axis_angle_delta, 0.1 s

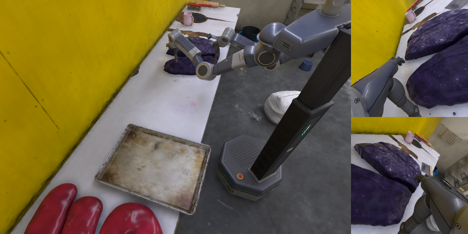R 555 124 112, 9 11 -99, 86 -51 2, 96, tips 15 -36 106, 21 130 107, 4 130 108, -13 131 105, -31 124 85. L 660 384 115, 3 0 -100, -95 31 -2, 96, tips 15 36 106, 21 -130 107, 4 -131 108, -13 -131 104, -31 -125 84. Camera -431 915 872, 59 -29 -76, -45 -90 -1

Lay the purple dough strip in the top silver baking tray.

right position: 0.0 0.0 0.0; thumb: 0.0 0.0 0.0; index: 0.0 0.0 0.0; middle: 0.0 0.0 0.0; ring: 0.0 -0.1 0.0; little: 0.0 0.1 -0.2
left position: -0.4 0.0 -0.4; rotation: -0.31 0.78 0.54 0.9; thumb: 0.0 0.0 0.0; index: 0.0 0.0 0.0; middle: 0.0 0.0 0.0; ring: 0.0 0.0 0.0; little: 0.0 0.0 0.0
